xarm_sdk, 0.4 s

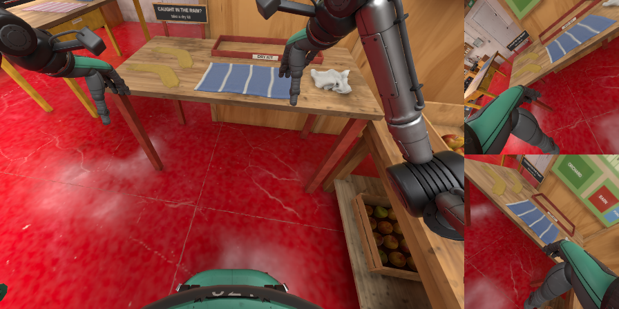R 511 -133 1089, 0 0 -100, 100 0 0, 96, tips 15 -12 123, 21 106 124, 4 106 125, -13 107 122, -28 104 102. L 496 288 1047, 0 0 -100, -100 0 0, 96, tips 15 12 123, 21 -106 124, 4 -106 125, -12 -107 122, -28 -104 102. Base. Head 0 46. Camera 121 0 1316, 62 0 -78, 0 -100 0
right.set_servo_cartesian([510.9, -132.6, 1089.0, 179.7, 0.0, 90.1])
right.set_gripper_position(850)
right.move_thumb(15.0, -12.0, 123.1)
right.move_index(21.1, 105.6, 124.2)
right.move_middle(4.0, 106.3, 125.3)
right.move_ring(-12.5, 106.7, 121.6)
right.move_little(-28.1, 104.4, 102.2)
left.set_servo_cartesian([495.8, 288.2, 1047.1, -179.9, 0.0, -90.0])
left.set_gripper_position(850)
left.move_thumb(15.1, 12.0, 123.1)
left.move_index(21.1, -105.7, 124.2)
left.move_middle(4.0, -106.2, 125.3)
left.move_ring(-12.5, -106.9, 121.5)
left.move_little(-28.1, -104.4, 102.2)
base.move(0.0, 0.0, 0.0)
head.move(0.1, 45.8)

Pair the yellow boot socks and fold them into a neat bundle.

right.set_servo_cartesian([512.0, -132.2, 1088.4, 179.8, 0.0, 90.1])
left.set_servo_cartesian([496.9, 288.7, 1046.4, -180.0, 0.0, -90.0])
base.move(25.7, 22.1, -0.5)
